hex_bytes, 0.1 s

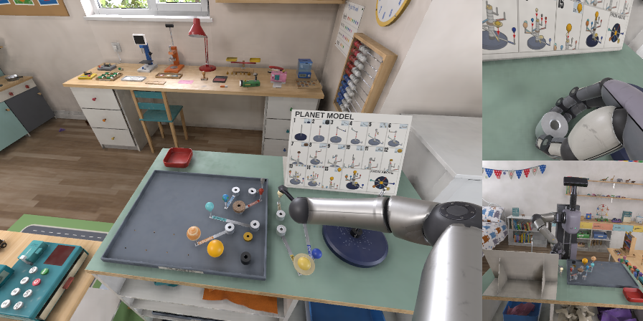R 219 622 444, -15 93 34, 92 0 39, 22, tips 15 21 104, 20 56 105, 5 56 105, -8 36 47. Base. Head -8 41. Camera 1438, 0 66 76, 100 0 0

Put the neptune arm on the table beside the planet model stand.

800800800800800800E737FA7E08138008008007FE817805800800800800800800800800
